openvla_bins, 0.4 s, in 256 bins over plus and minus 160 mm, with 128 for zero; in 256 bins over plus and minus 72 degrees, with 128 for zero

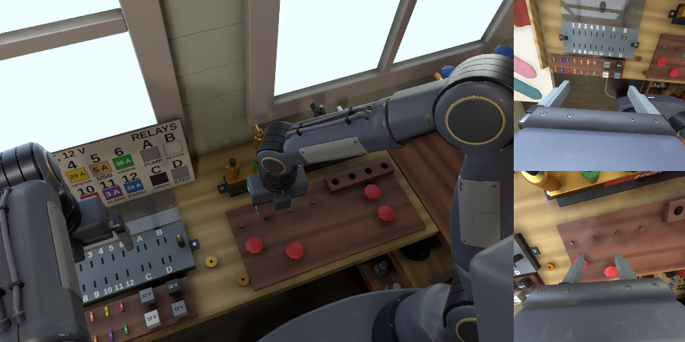R 39 79 886, 0 53 85, 97 -20 13, 56. L -257 129 632, -1 53 85, 94 -29 19, 110. Base. Camera 884, 1 -53 -85

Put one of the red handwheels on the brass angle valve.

99 175 134 128 130 131 130 128 128 128 128 128 128 255 128 128 128
